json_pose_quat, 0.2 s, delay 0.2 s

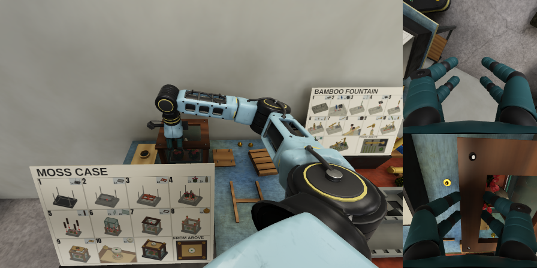R 501 -229 194, 4 -3 -100, 81 -58 6, 30, tips 18 -20 129, 19 27 130, -19 25 131, -19 -21 130. L 444 393 252, 1 0 -100, 10 100 0, 36, tips 19 26 131, 19 -26 131, -19 -26 131, -19 26 131. Base. Head -39 44. Camera 118 -51 653, 56 -45 -70, -62 -78 0
{"right": {"position": [0.501, -0.229, 0.194], "rotation": [0.025, 0.889, 0.457, 0.012], "gripper": 0.030, "thumb": [0.018, -0.020, 0.129], "index": [0.019, 0.027, 0.130], "middle": [-0.019, 0.025, 0.131], "ring": [-0.019, -0.021, 0.130]}, "left": {"position": [0.444, 0.393, 0.252], "rotation": [0.003, 0.049, 0.999, -0.001], "gripper": 0.036, "thumb": [0.019, 0.026, 0.131], "index": [0.019, -0.026, 0.131], "middle": [-0.019, -0.026, 0.131], "ring": [-0.019, 0.026, 0.131]}, "base": [0.000, 0.000, 0.000], "head": [-0.675, 0.769]}

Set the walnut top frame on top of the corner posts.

{"right": {"position": [0.501, -0.230, 0.184], "rotation": [0.027, 0.889, 0.457, 0.014], "gripper": 0.016, "thumb": [0.018, 0.000, 0.122], "index": [0.019, -0.007, 0.115], "middle": [-0.019, -0.016, 0.108], "ring": [-0.019, 0.014, 0.112]}, "left": {"ring": [-0.019, 0.025, 0.131]}}
